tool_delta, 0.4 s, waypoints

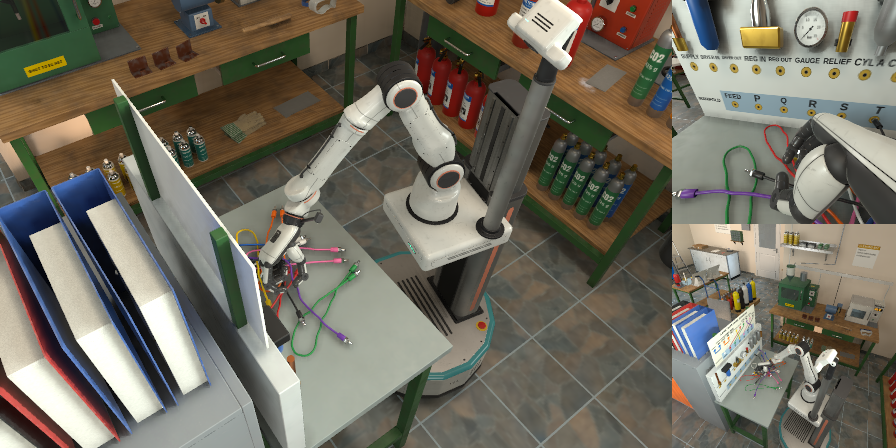R -113 1341 867, 29 83 -48, -86 0 -51, 5, tips 24 47 155, 25 87 157, 9 61 105, -14 57 94, -30 55 84. Base. Camera 1409, 1 77 64, 100 -1 0

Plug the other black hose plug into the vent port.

R504504542498500502497t501502498i501495498m500500500r500501499l500500500
